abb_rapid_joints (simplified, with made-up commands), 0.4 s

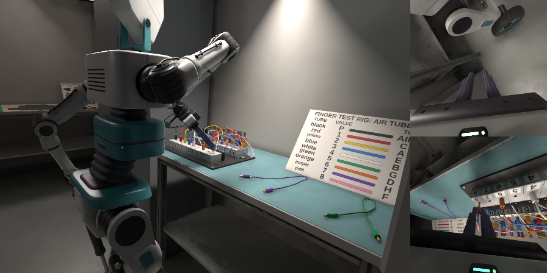R joints 118 -7 -122 122 80 -87 160, 388 -75 945, 58 -37 -72, 54 84 1, 12. L joints -52 17 12 74 113 -27 -31, 63 372 513, 49 -19 -85, -77 36 -52, 30. Torso joints 376. Base. Camera -325 -834 1207, 65 73 -21, 75 -65 5
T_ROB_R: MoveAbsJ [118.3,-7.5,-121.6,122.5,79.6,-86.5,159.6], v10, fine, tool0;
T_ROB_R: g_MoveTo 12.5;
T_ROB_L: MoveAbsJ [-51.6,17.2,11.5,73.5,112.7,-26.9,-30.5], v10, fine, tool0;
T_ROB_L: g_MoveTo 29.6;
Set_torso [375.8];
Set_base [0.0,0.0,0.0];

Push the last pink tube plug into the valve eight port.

T_ROB_R: MoveAbsJ [117.7,-7.4,-122.6,122.0,78.6,-86.0,159.5], v20, fine, tool0;
T_ROB_R: g_MoveTo 0.4;
T_ROB_L: MoveAbsJ [-51.6,17.1,11.6,73.5,112.7,-26.9,-30.6], v10, fine, tool0;
